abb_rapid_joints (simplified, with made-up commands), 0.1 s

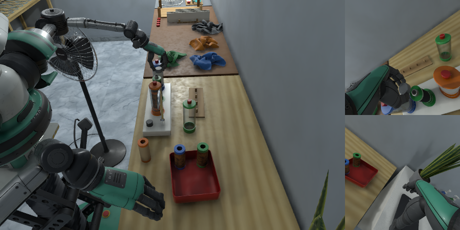R joints 73 80 -56 134 -112 80 -127, 421 -251 304, 0 0 -100, 100 0 0, 96, tips 15 -12 123, 21 106 124, 4 106 125, -13 107 122, -28 104 102. L joints 74 101 -77 109 79 -48 21, 436 495 213, -1 0 -100, -99 -13 1, 27, tips 15 -25 124, 21 -68 125, 3 -67 126, -12 -62 122, -28 -64 109. Torso joints 311. Base. Camera 532 -521 806, -3 75 -66, 100 0 -4
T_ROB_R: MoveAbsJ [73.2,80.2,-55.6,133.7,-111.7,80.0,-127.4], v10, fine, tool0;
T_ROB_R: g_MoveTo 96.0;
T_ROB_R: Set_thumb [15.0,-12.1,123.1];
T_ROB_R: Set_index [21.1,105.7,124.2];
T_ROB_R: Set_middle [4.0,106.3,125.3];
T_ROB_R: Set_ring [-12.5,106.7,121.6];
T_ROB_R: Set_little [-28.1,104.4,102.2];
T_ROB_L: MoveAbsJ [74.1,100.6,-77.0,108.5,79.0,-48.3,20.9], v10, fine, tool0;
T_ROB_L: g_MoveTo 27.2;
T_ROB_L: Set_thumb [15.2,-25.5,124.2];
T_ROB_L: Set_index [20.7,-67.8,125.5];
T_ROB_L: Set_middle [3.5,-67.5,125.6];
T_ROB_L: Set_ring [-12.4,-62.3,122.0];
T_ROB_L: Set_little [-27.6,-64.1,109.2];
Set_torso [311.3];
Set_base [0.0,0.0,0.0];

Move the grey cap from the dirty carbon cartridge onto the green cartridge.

T_ROB_R: Set_thumb [14.9,-12.0,123.1];
T_ROB_L: MoveAbsJ [73.9,100.9,-77.0,109.2,78.0,-48.0,21.6], v30, fine, tool0;
T_ROB_L: g_MoveTo 12.7;
T_ROB_L: Set_thumb [16.2,-33.3,122.6];
T_ROB_L: Set_index [20.4,-63.3,124.4];
T_ROB_L: Set_middle [3.7,-64.4,124.7];
T_ROB_L: Set_ring [-12.4,-63.1,122.0];
T_ROB_L: Set_little [-27.6,-64.4,109.3];
